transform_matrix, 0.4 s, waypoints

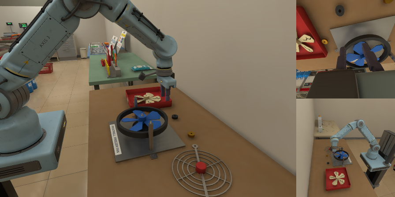R 625 3 141, 0 1 -100, 0 -100 -1, 37. Base. Camera 356 -621 429, 28 87 -41, 95 -31 -2
matrix: 1.000 0.005 0.002 0.625 0.005 -1.000 0.005 0.003 0.002 -0.005 -1.000 0.141; gripper: 0.037
base: 0.000 0.000 0.000

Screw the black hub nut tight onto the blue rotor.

matrix: 0.964 -0.267 0.001 0.694 -0.267 -0.964 0.007 0.027 -0.001 -0.007 -1.000 0.078
